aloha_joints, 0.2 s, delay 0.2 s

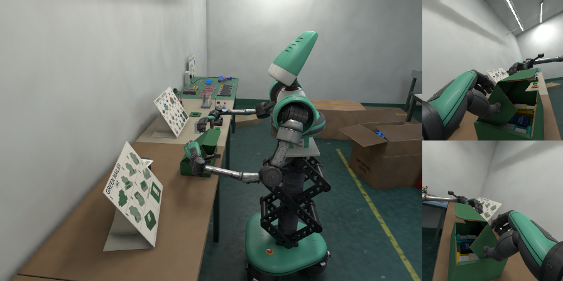R joints 32 45 -32 99 121 -46 -52, 496 -66 156, 3 73 -68, 45 60 66, 46, tips 15 17 124, 20 78 125, 4 78 125, -12 75 122, -27 77 109. L joints 22 26 3 85 113 -76 -57, 509 176 154, 6 -83 -55, -45 47 -76, 32, tips 15 -24 124, 21 -70 126, 4 -70 125, -13 -70 121, -28 -72 109. Torso joints 257. Base. Camera 249 1503 824, 13 -90 -41, -99 -14 0
[0.382, 0.458, 0.051, 1.490, 1.968, -1.334, -0.998, 0.33, 0.015, -0.024, 0.124, 0.021, -0.070, 0.126, 0.004, -0.070, 0.125, -0.013, -0.070, 0.121, -0.028, -0.072, 0.109, 0.566, 0.784, -0.565, 1.733, 2.114, -0.802, -0.907, 0.48, 0.015, 0.017, 0.124, 0.020, 0.078, 0.125, 0.004, 0.078, 0.125, -0.012, 0.075, 0.122, -0.027, 0.077, 0.109, 0.257, 0.000, 0.000, 0.000]

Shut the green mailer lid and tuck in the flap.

[0.381, 0.459, 0.051, 1.493, 1.967, -1.333, -0.997, 0.33, 0.015, -0.024, 0.124, 0.021, -0.070, 0.126, 0.004, -0.070, 0.125, -0.013, -0.070, 0.121, -0.028, -0.072, 0.109, 0.888, 0.921, -0.720, 1.895, 1.769, -0.974, -0.618, 0.47, 0.015, 0.017, 0.124, 0.021, 0.077, 0.125, 0.004, 0.077, 0.126, -0.012, 0.078, 0.122, -0.027, 0.080, 0.109, 0.257, 0.000, 0.000, 0.000]
